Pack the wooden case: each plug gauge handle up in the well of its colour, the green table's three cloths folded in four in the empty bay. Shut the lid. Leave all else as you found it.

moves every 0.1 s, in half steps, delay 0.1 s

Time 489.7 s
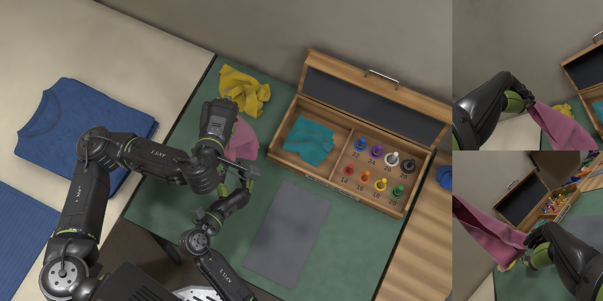C569 R483845365494524597600500506021t515529625i521565625m504565625r487566621l472568610e504859261 L486795381514584553479555419000t513459625i522451625m503450625r487453622l472451609e408800361

hold
hold
hold
hold
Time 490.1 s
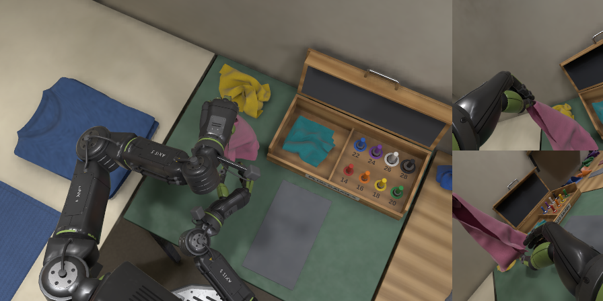C569 R483845365494524597600500506021t515529625i521565625m504565625r487566621l472568610e504859261 L486795381514584553479555419000t513459625i522451625m503450625r487453622l472451609e408800361

hold
hold
hold
hold
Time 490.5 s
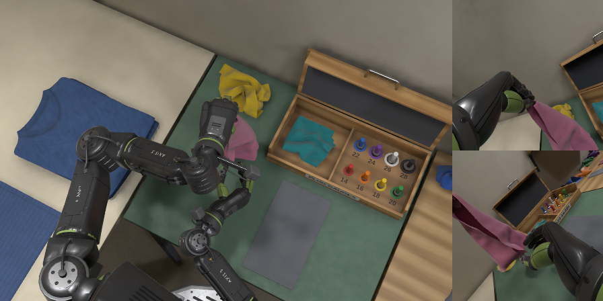C569 R483845365494524597600500506021t515529625i521565625m504565625r487566621l472568610e504859261 L486795381514584553479555419000t513459625i522451625m503450625r487453622l472451609e408800361

hold
hold
hold
hold
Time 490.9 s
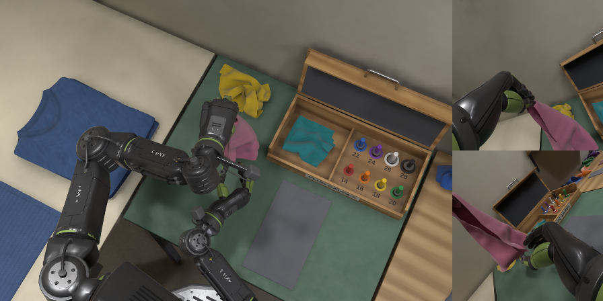C569 R483845365494524597600500506021t515529625i521565625m504565625r487566621l472568610e504859261 L486795381514584553479555419000t513459625i522451625m503450625r487453622l472451609e408800361

hold
hold
hold
hold
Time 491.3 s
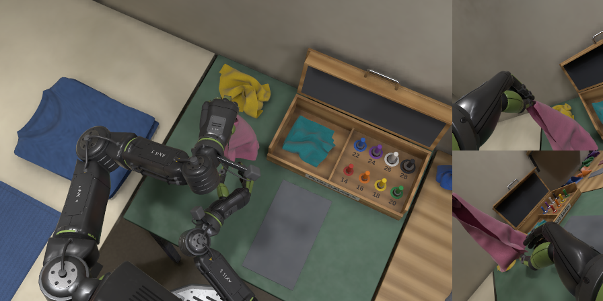C569 R483845365494524597600500506021t515529625i521565625m504565625r487566621l472568610e504859261 L486795381514584553479555419000t513459625i522451625m503450625r487453622l472451609e408800361

hold
hold
hold
hold
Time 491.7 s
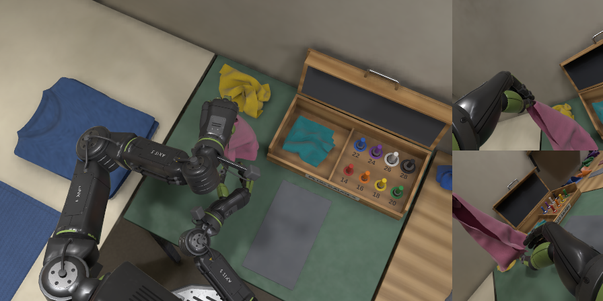C569 R483845365494524597600500506021t515529625i521565625m504565625r487566621l472568610e504859261 L486795381514584553479555419000t513459625i522451625m503450625r487453622l472451609e408800361

hold
hold
hold
hold
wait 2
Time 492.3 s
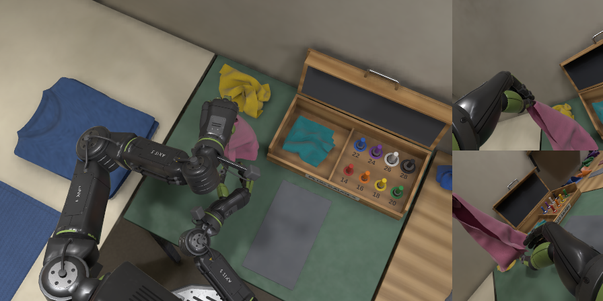C569 R483845365494524597600500506021t515529625i521565625m504565625r487566621l472568610e504859261 L486795381514584553479555419000t513459625i522451625m503450625r487453622l472451609e408800361

hold
hold
hold
hold
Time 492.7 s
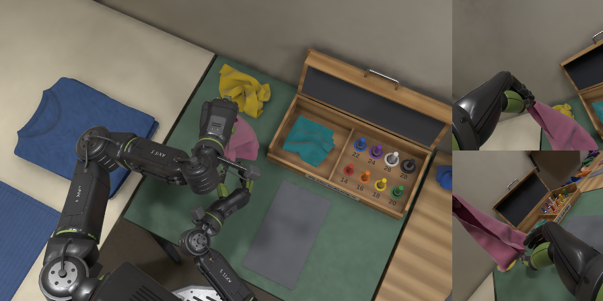C569 R483845365494524597600500506021t515529625i521565625m504565625r487566621l472568610e504859261 L486795381514584553479555419000t513459625i522451625m503450625r487453622l472451609e408800361

hold
hold
hold
hold
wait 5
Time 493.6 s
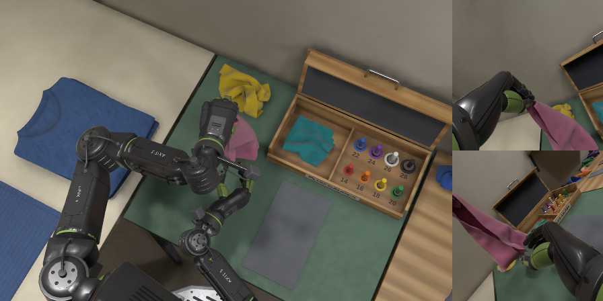C569 R483845365494524597600500506021t515529625i521565625m504565625r487566621l472568610e504859261 L486795381514584553479555419000t513459625i522451625m503450625r487453622l472451609e408800361

hold
hold
hold
hold
hold
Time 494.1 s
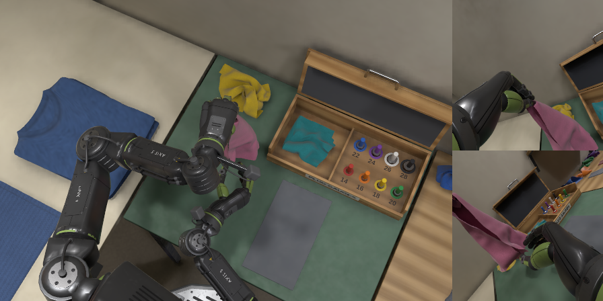C569 R483845365494524597600500506021t515529625i521565625m504565625r487566621l472568610e504859261 L486795381514584553479555419000t513459625i522451625m503450625r487453622l472451609e408800361

hold
hold
hold
hold
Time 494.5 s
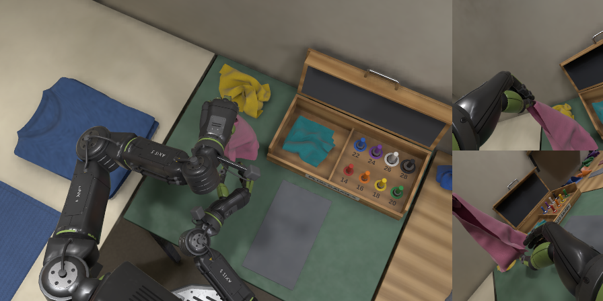C569 R483845365494524597600500506021t515529625i521565625m504565625r487566621l472568610e504859261 L486795381514584553479555419000t513459625i522451625m503450625r487453622l472451609e408800361

hold
hold
hold
hold
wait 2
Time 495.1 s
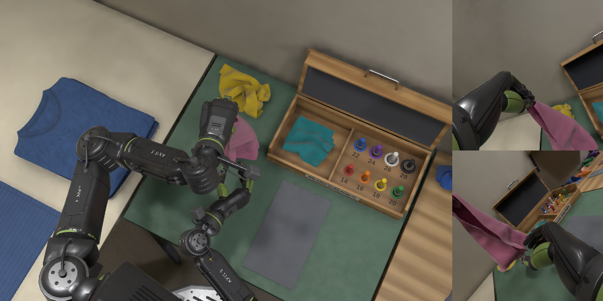C569 R483845365494524597600500506021t515529625i521565625m504565625r487566621l472568610e504859261 L486795381514584553479555419000t513459625i522451625m503450625r487453622l472451609e408800361

hold
hold
hold
hold
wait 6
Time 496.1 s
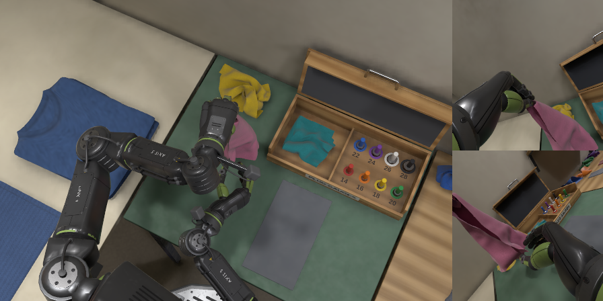C569 R483845365494524597600500506021t515529625i521565625m504565625r487566621l472568610e504859261 L486795381514584553479555419000t513459625i522451625m503450626r487453622l472451609e408800361

hold
hold
hold
R501498502e506496508
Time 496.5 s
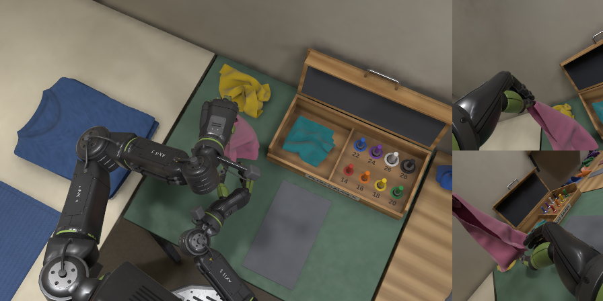C569 R483845365494524597600500506021t515529625i521565625m504565625r487566621l472568610e504859261 L486795381514584553479555419000t513459625i522451625m503450626r487453622l472451609e408800361

R503500505e512492514
R505500507e516492516
R505500507e516494516
R503500505e509496513
